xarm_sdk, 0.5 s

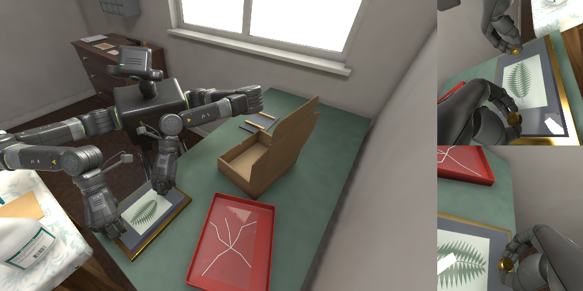R 569 -200 32, 0 0 -100, 100 7 0, 17, tips 15 31 124, 23 63 125, 6 62 125, -9 40 61, -21 40 55. L 483 -46 31, -1 1 -100, -81 59 1, 17, tips 16 -31 124, 23 -63 125, 6 -62 125, -10 -40 61, -20 -39 55. Base. Camera 934 -32 605, -67 28 -68, 40 92 -1
right.set_servo_cartesian([568.5, -200.1, 32.2, -179.8, 0.2, 93.8])
right.set_gripper_position(147)
right.move_thumb(15.2, 30.9, 124.3)
right.move_index(23.4, 62.6, 125.4)
right.move_middle(5.5, 62.4, 125.4)
right.move_ring(-9.5, 40.5, 60.9)
right.move_little(-20.6, 39.5, 55.3)
left.set_servo_cartesian([482.8, -46.4, 31.1, 179.3, 0.3, -126.3])
left.set_gripper_position(148)
left.move_thumb(16.1, -30.6, 124.0)
left.move_index(23.4, -62.7, 125.3)
left.move_middle(5.8, -62.0, 124.7)
left.move_ring(-9.6, -40.3, 60.9)
left.move_little(-20.5, -39.1, 54.9)
base.move(0.0, 0.0, 0.0)

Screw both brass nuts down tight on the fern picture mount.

right.set_servo_cartesian([569.1, -200.0, 32.0, -179.8, 0.3, 37.1])
right.set_gripper_position(17)
right.move_thumb(16.8, 47.5, 119.4)
right.move_index(22.5, 54.7, 122.4)
right.move_middle(5.5, 54.6, 122.4)
right.move_ring(-10.0, 40.9, 57.6)
right.move_little(-21.0, 40.3, 52.3)
left.set_servo_cartesian([483.3, -46.9, 31.0, 179.8, -0.3, -183.0])
left.set_gripper_position(18)
left.move_thumb(16.6, -45.5, 119.2)
left.move_index(21.8, -53.0, 122.4)
left.move_middle(5.6, -54.3, 121.8)
left.move_ring(-9.6, -40.8, 57.4)
left.move_little(-20.9, -40.3, 52.0)
